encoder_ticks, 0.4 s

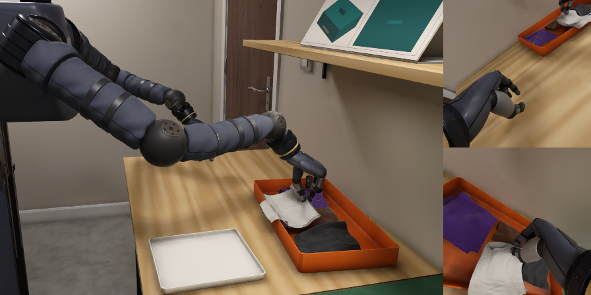R joints 53 24 -56 66 26 -64 49, 705 -200 80, 1 0 -100, 98 -19 1, 0, tips 15 37 124, 17 51 125, 6 45 63, -10 43 56, -22 42 51. L joints 37 58 -62 109 43 -42 46, 507 200 70, -2 -24 -97, -97 23 -4, 10, tips 15 -29 124, 16 -65 126, 6 -44 74, -10 -40 66, -22 -39 60. Torso joints 756. Base. Camera 265 -1173 520, 20 94 -28, 98 -20 2
2657,2319,1415,2797,2339,1324,2601,0,15,37,124,17,51,125,6,45,63,-10,43,56,-22,42,51,2465,2706,1348,3291,2534,1567,2574,10,15,-29,124,16,-65,126,6,-44,74,-10,-40,66,-22,-39,60,756,0,0,2048

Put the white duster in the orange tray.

2673,2282,1415,2699,2334,1386,2576,0,17,56,117,21,33,117,6,45,63,-10,43,56,-22,42,51,2465,2706,1348,3290,2535,1568,2573,10,15,-29,124,15,-64,126,6,-44,74,-10,-40,66,-21,-39,60,756,0,0,2048
